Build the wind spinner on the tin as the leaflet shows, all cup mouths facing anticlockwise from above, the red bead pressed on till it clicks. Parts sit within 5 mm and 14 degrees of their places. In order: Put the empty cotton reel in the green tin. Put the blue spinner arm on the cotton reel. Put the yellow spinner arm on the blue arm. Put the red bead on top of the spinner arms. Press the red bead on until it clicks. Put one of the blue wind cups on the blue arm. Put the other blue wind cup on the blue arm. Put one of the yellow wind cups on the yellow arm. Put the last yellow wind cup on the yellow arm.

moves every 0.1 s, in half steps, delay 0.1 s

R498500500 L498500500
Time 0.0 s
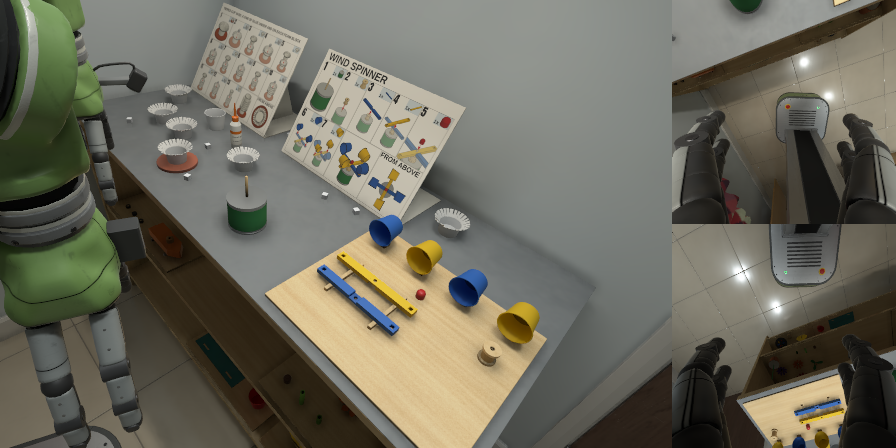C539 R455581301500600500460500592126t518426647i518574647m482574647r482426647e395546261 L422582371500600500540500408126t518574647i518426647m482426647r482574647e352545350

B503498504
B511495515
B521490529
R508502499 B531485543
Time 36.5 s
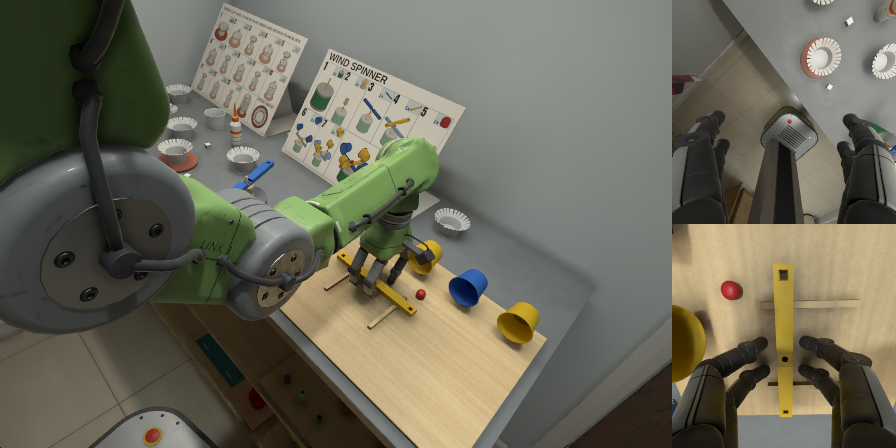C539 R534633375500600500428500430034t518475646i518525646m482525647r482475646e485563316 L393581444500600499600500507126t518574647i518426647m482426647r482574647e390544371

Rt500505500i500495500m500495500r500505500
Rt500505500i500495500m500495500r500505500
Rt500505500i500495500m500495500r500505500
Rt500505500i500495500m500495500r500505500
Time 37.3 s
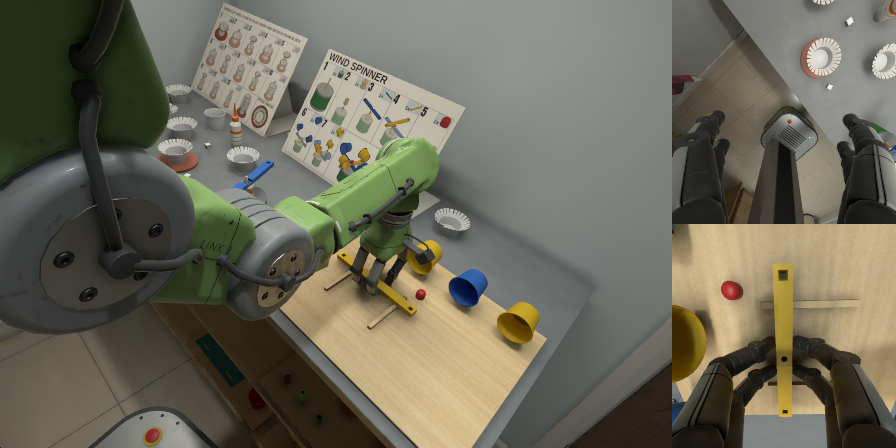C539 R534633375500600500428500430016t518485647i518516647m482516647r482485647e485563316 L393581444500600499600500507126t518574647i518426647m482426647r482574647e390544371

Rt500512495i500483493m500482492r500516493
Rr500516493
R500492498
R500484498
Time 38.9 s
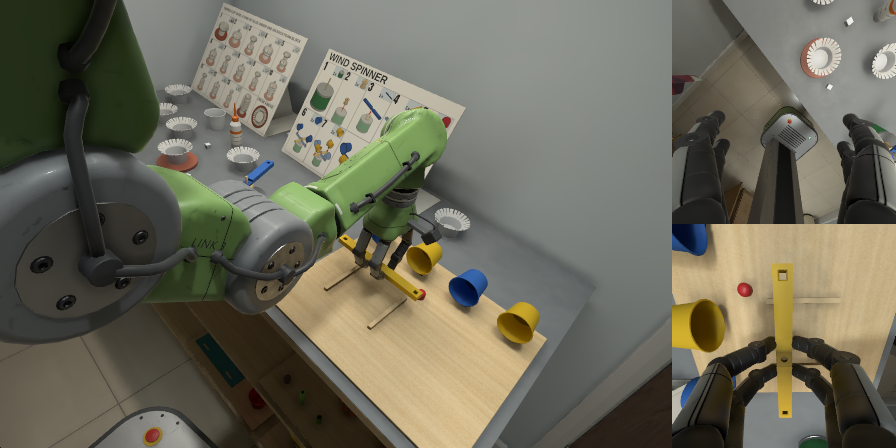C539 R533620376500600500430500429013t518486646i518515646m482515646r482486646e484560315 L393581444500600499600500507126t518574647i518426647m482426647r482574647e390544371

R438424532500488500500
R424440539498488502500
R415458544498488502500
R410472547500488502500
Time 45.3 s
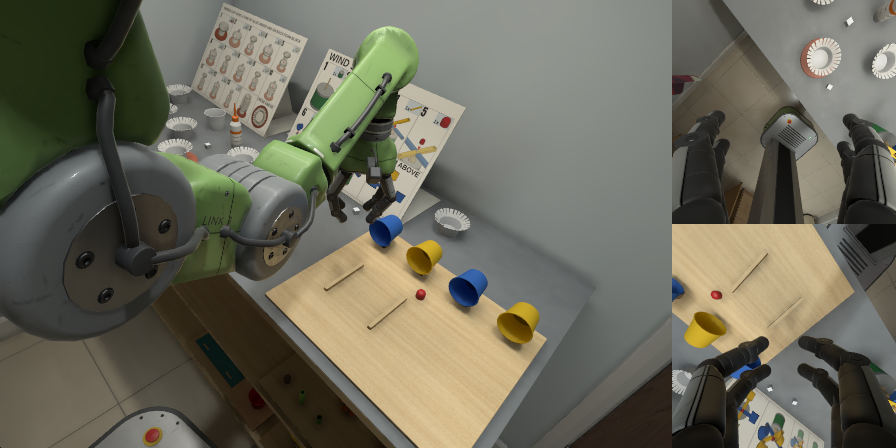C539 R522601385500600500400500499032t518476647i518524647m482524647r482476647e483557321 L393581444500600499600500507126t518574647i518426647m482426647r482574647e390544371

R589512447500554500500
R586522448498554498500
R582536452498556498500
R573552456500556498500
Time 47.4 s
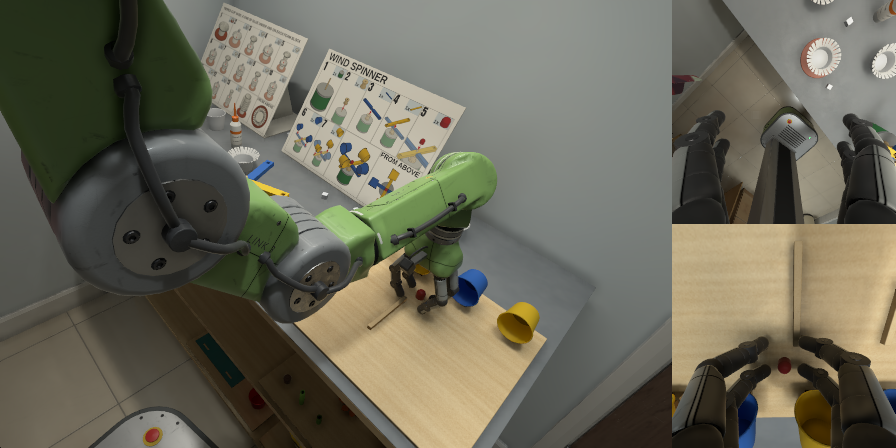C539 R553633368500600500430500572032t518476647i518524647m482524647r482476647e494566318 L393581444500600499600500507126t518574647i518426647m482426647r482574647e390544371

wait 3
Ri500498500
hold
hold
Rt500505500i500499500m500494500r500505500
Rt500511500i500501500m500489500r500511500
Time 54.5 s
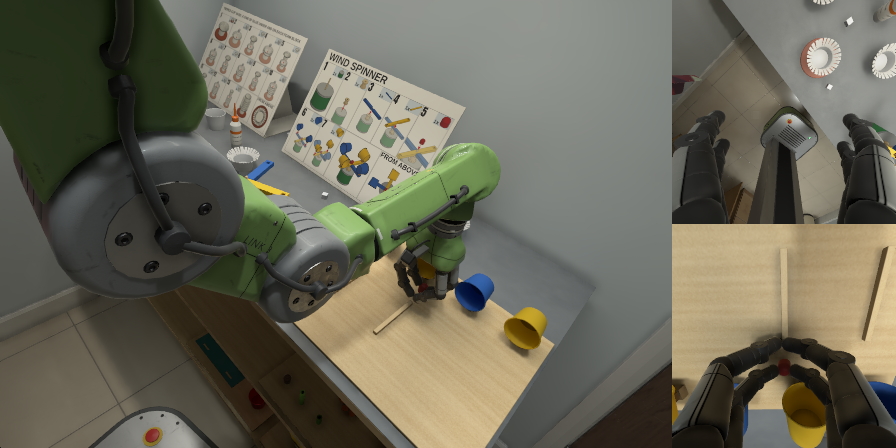C539 R553629368500600500430500572002t518489644i518508643m482514645r482486646e494566318 L393581444500600499600500507126t518574647i518426647m482426647r482574647e390544371

R498466500500502500500t500508496i500489495m500485493r500515493
R489440502500506500500t500509496i500487494m500483492r500517492
R478420508500508500500i500491497m500484493r500516493
R465412516500510500500t500502500i500497499m500487495r500513495
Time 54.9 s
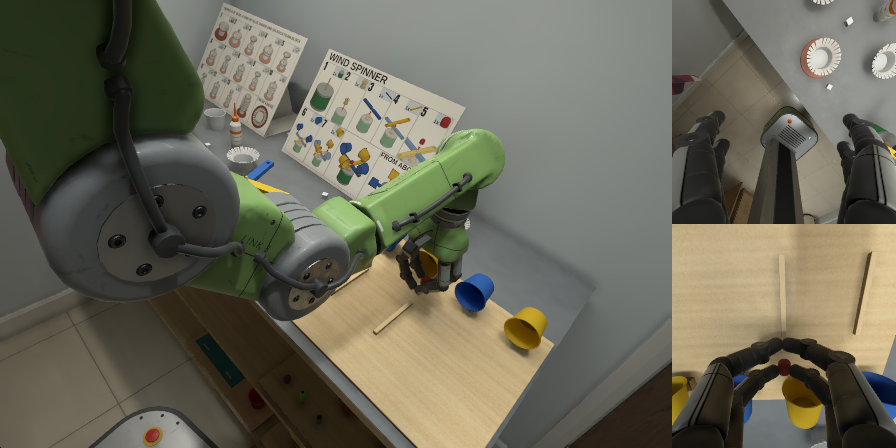C539 R552622368500600500432500573000t518492643i518505642m482513645r482487645e493565318 L393581444500600499600500507126t518574647i518426647m482426647r482574647e390544371

R448418527500510502500t500495502i500507503m500497499r500503499
R435432535500510502500t500494502i500509503m500499500r500501500
R422448541498510502500t500496501i500505502m500497499r500503499
R415462544498510502500t500504499i500495498m500489496r500511496
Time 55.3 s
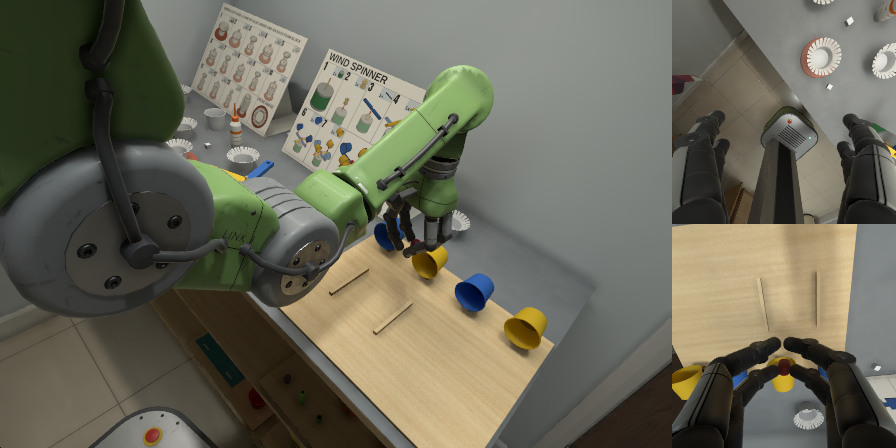C539 R542604374501600501437500578005t518488644i518509644m482514645r482486645e490561319 L393581444500600499600500507126t518574647i518426647m482426647r482574647e390544371

R410476547500510502500t500509496i500487494m500483492r500517492
R408486547500510502500m500484493r500516493e473494514
R408490547500510502500t500504498i500494497m500484493
R406494546502510502500t500498501i500502501m500492497r500508497
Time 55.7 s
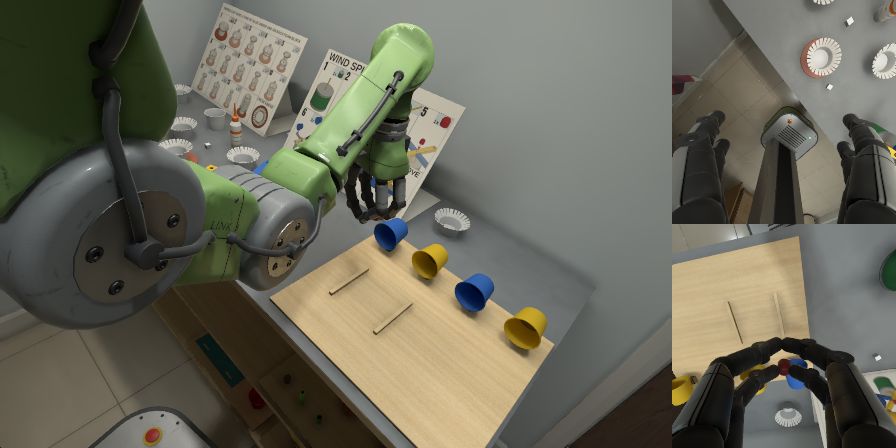C539 R523598384501600500444501583000t518492643i518504642m482512645r482487645e484559321 L393582444500600499600500507126t518574647i518426647m482426647r482574647e390543371

R408496547502512500500t500493503i500509504m500499500r500501500
R408496547500512500500
R408496547500510502500t500501500i500501500m500493497r500507497
R408496547502510502500t500508497i500489495m500485494r500515494
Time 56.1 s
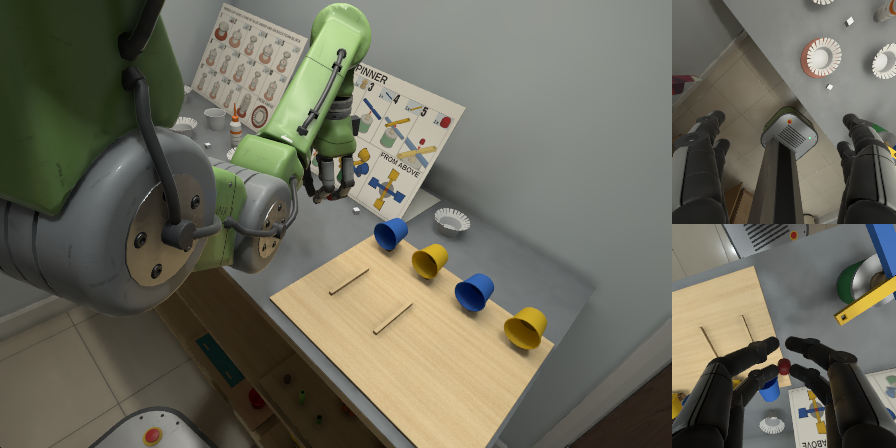C539 R503598395501600499451501587008t518487645i518511645m482514646r482486646e479560326 L393582444500600499600500507126t518574647i518426647m482426647r482574647e390543371

R410496547502510502500t500509496i500487494m500483493r500517493
R409496545502510502500i500491496m500484493r500516493
R409496545502510502500t500502499i500497499m500487495r500512495
R413498543502510500500t500495502i500507503m500498499r500502499
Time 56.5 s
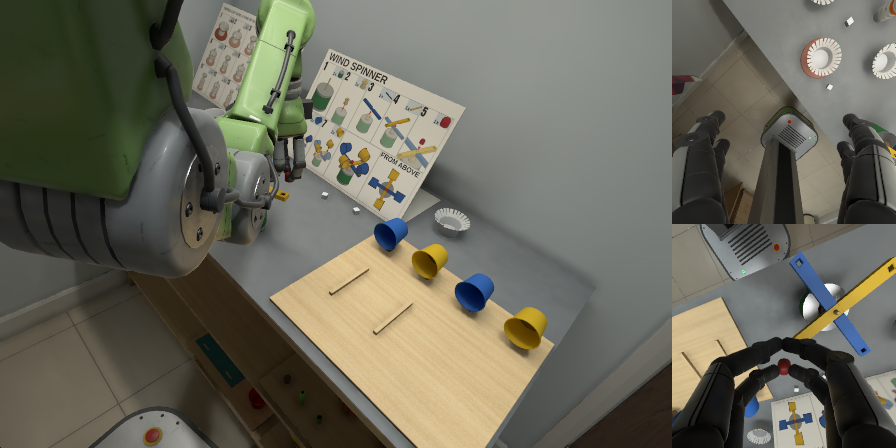C539 R482597406501600499458501591000t518492643i518504642m482512645r482487645e474559334 L393582444500600499600500507126t518574647i518426647m482426647r482574647e390543371

R420500541502508500500t500494502i500509503m500499500r500501500
R436506531502506502500t500496501i500505502m500497499r500503499
R464516518t500504499i500495498m500489496r500511496
R487520506t500509496i500487494m500483492r500517492
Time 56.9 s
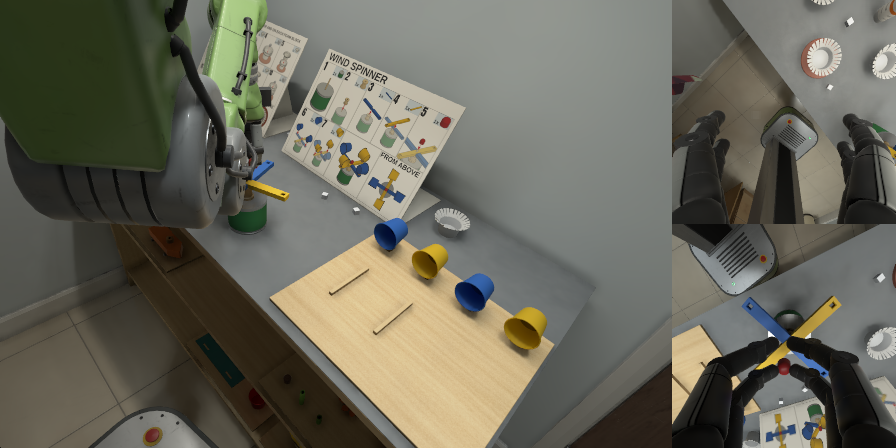C539 R465598415501600499464501593008t518487645i518511644m482513646r482486646e468558342 L393582444500600499600500507126t518574647i518426647m482426647r482574647e390543371

Rr500516493
Rt500504498i500494497
Rt500498501i500502501m500493497r500507497
Rt500493503i500509504m500499500r500501500
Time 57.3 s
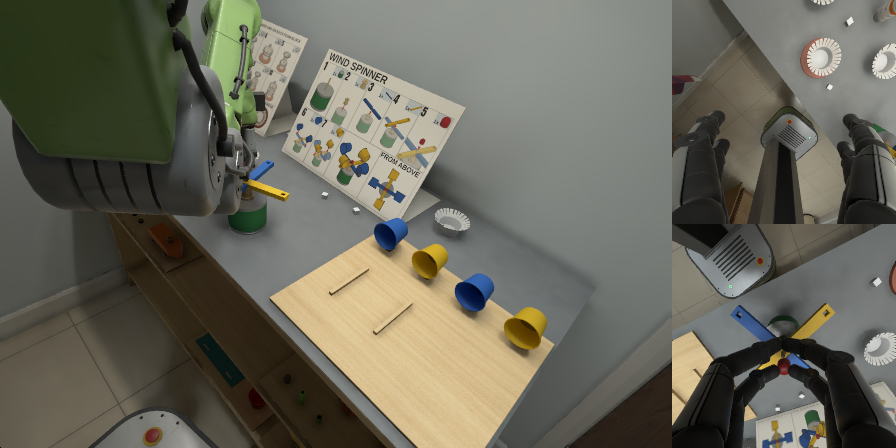C539 R463601416500600500464500593000t518492643i518504641m482512645r482487645e467559342 L393582444500600499600500507126t518574647i518426647m482426647r482574647e390543371

Rm500499500
Rt500500499i500501500m500493497r500507497
Rt500508497i500489495m500486494r500515494
Rt500509496i500487494m500484493r500516493
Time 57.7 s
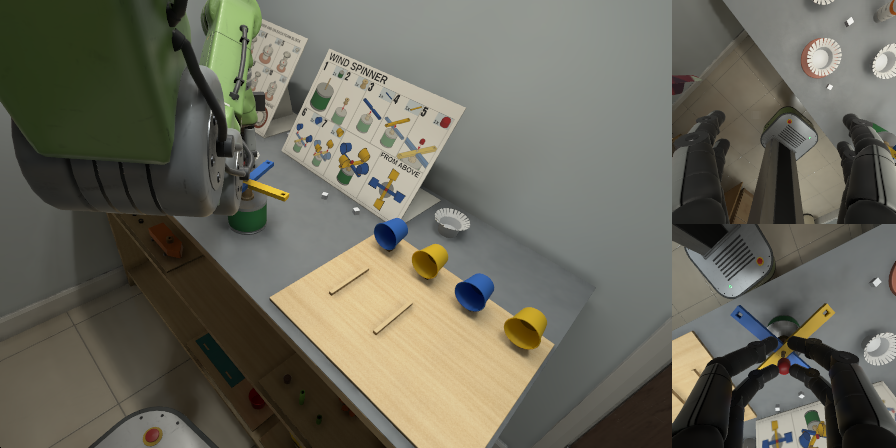C539 R463601416500600500464500593009t518487645i518511645m482513645r482486645e467559342 L393582444500600499600500507126t518574647i518426647m482426647r482574647e390543371

hold
Rt500502499i500497499m500488495r500512495
R502502498497502506500t500495502i500507503m500498499r500502499
R505506497493502515500t500496502i500506503m500500501r500499501
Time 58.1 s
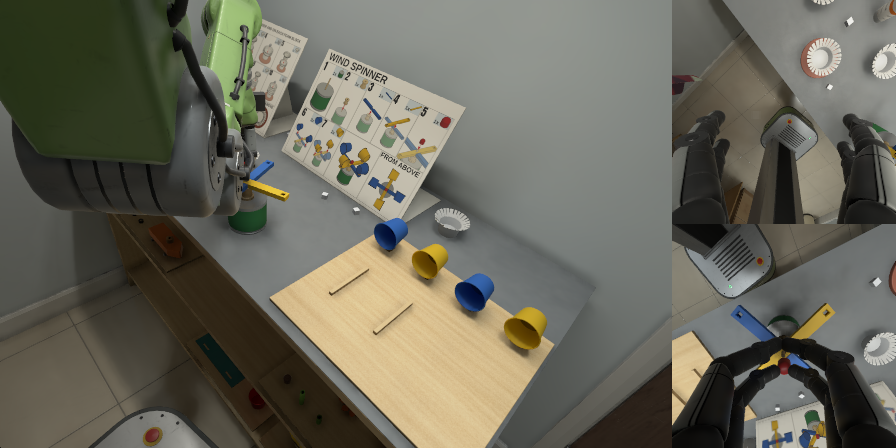C539 R463601416500600500464500593000t518492643i518505642m482509644r482491644e467559342 L393582444500600499600500507126t518574647i518426647m482426647r482574647e390543371

R509508497490500521500t500499501i500503502m500500501r500499501
R506510499490500521500t500497502i500504503m500504503r500495503
R504510499493500515500t500499501i500500501m500501501r500499501
R503510496t500505498i500492497m500493497r500508497
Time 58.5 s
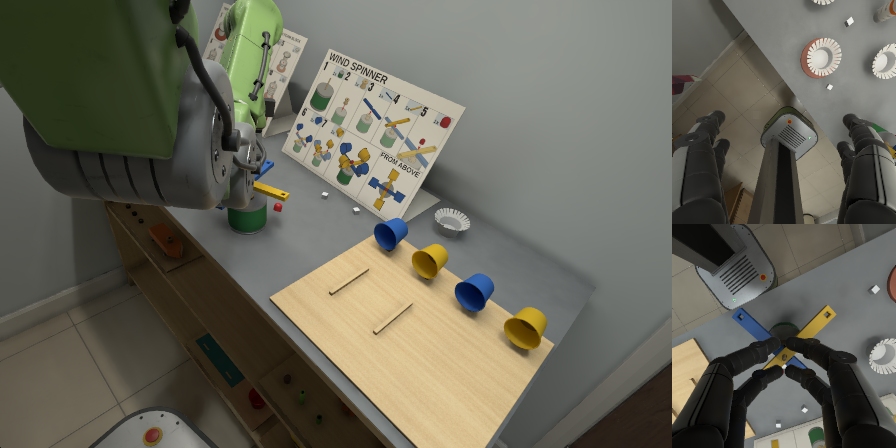C539 R464603416487599493464502593006t518488645i518510645m482509645r482490645e471558345 L393582444500600499600500507126t518574647i518426647m482426647r482574647e390543371

R501508496t500499500i500499500m500501500r500500501
R499508496t500503500i500495499m500496499r500504499
R498510498t500497502i500506502m500506502r500495502
R500510498i500505502m500505502
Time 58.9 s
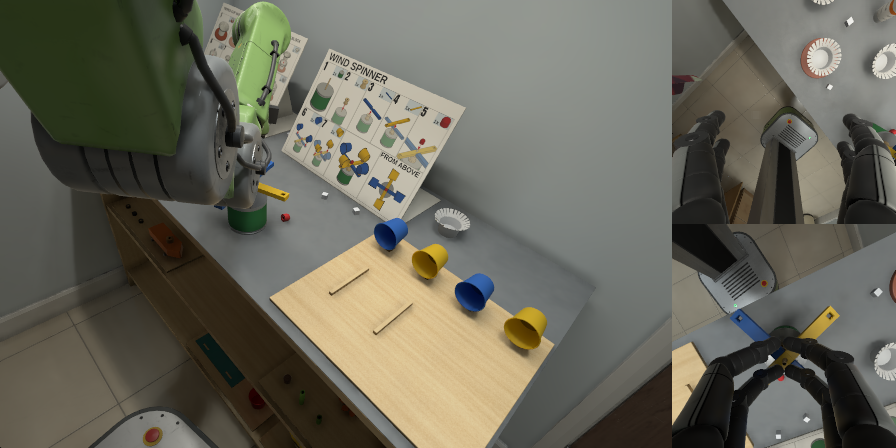C539 R464605416484598492464502593002t518489645i518507645m482508645r482492645e471558345 L393582444500600499600500507126t518574647i518426647m482426647r482574647e390543371

R502508498
hold
hold
hold
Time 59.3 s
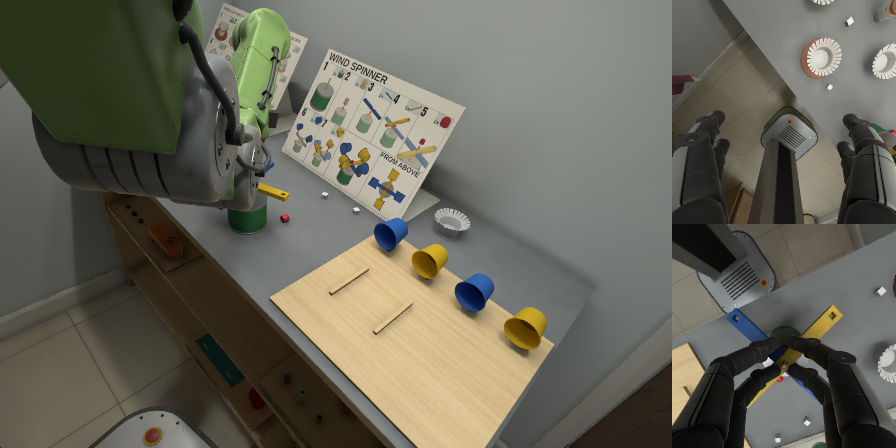C539 R464607416484598492464502593008t518487646i518512647m482512646r482488646e471559345 L393582444500600499600500507126t518574647i518426647m482426647r482574647e390543371

R499482496502496500500t500498500i500503500m500503500r500497500
R500470498502488498500t500492500i500509500m500508500r500492500
R508474499500468498500t500491500i500510500m500510500r500490500
R514482500500448498500t500493500
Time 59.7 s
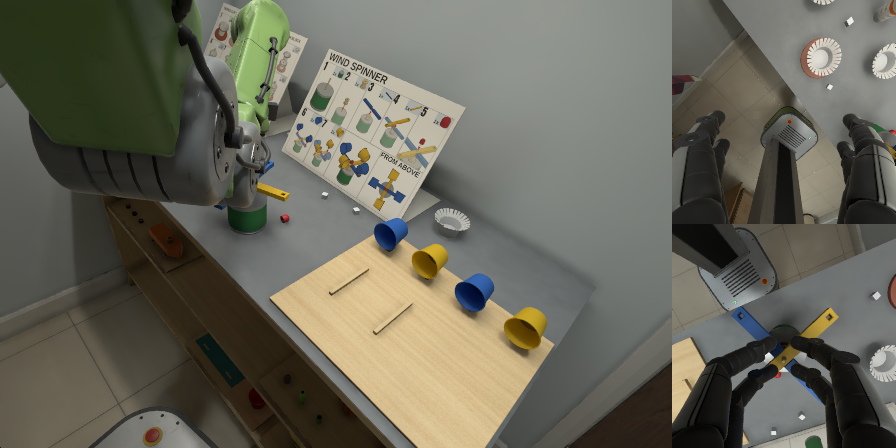C539 R464603416485599492458501591019t518482646i518517647m482517646r482483646e471558345 L393582444500600499600500507126t518574647i518426647m482426647r482574647e390543371

R520488503502438498500m500504500
R520494503503438496500
R522496504503438496500
R522496504504438499500
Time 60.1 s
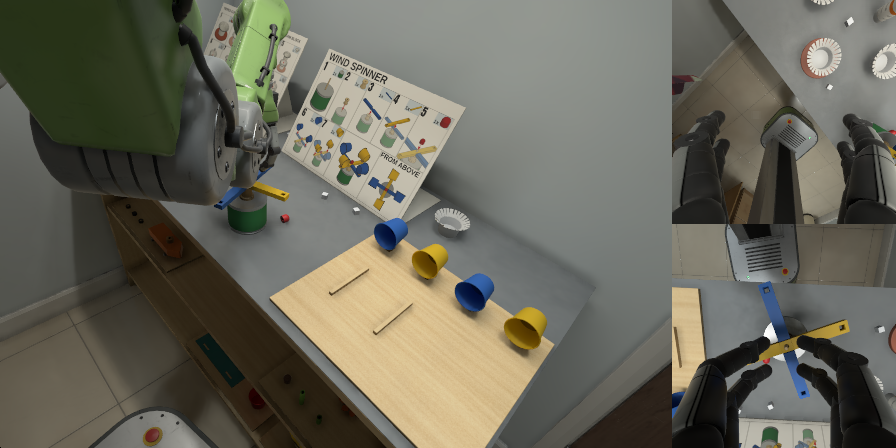C539 R469601417492599488422501563029t518478646i518522647m482523647r482477646e471554349 L393582444500600499600500507126t518574647i518426647m482426647r482574647e390543371

R522496504504438499500
R520498502504438499500
R522498502504438499500
R522498504504438499500
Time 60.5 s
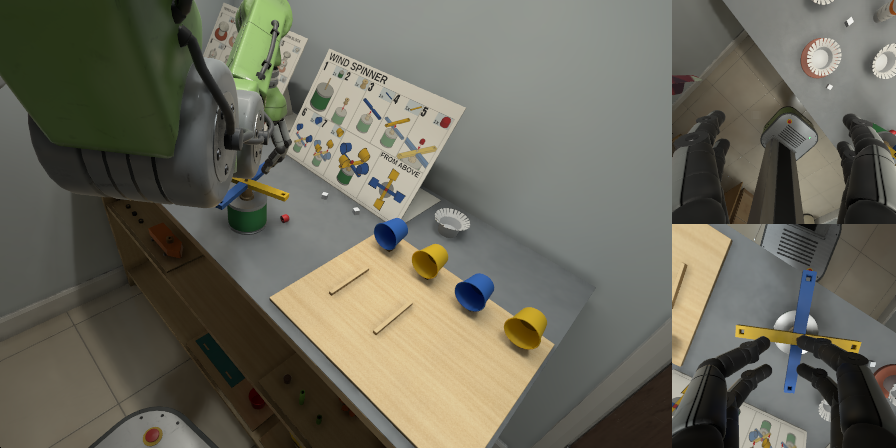C539 R473601419498599489402501520029t518478646i518522647m482523647r482477646e471551350 L393582444500600499600500507126t518574647i518426647m482426647r482574647e390543371

R522498504504438501500
R522498504504438501500
R522498502504438501500
R522498502504438501500
